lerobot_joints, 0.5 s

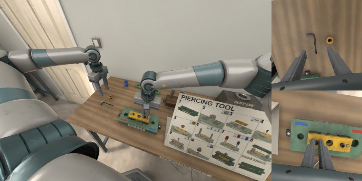R joints 103 -5 -103 105 -81 73 96, 421 154 937, 0 0 -100, -20 98 0, 10. L joints -29 99 32 124 97 -88 -40, 421 481 991, 0 0 -100, 98 21 0, 60. Torso joints 687. Base. Head 31 41. Camera 126 46 1419, 64 38 -66, 51 -86 0
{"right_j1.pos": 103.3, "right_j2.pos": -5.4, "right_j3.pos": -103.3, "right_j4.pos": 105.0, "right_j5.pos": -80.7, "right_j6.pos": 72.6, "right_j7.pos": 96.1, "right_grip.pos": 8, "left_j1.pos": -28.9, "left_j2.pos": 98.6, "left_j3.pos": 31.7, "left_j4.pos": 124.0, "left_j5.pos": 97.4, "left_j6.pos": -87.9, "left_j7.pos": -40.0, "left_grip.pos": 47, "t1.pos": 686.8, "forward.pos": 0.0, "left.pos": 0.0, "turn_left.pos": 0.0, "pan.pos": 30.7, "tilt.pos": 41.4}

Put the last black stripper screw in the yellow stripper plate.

{"right_j1.pos": 107.9, "right_j2.pos": -6.6, "right_j3.pos": -107.8, "right_j4.pos": 105.1, "right_j5.pos": -77.0, "right_j6.pos": 66.6, "right_j7.pos": 165.4, "right_grip.pos": 0, "left_j1.pos": -28.9, "left_j2.pos": 98.6, "left_j3.pos": 31.7, "left_j4.pos": 123.9, "left_j5.pos": 97.5, "left_j6.pos": -87.9, "left_j7.pos": -40.0, "left_grip.pos": 47, "t1.pos": 686.4, "forward.pos": 0.0, "left.pos": 0.0, "turn_left.pos": 0.0, "pan.pos": 30.7, "tilt.pos": 41.4}
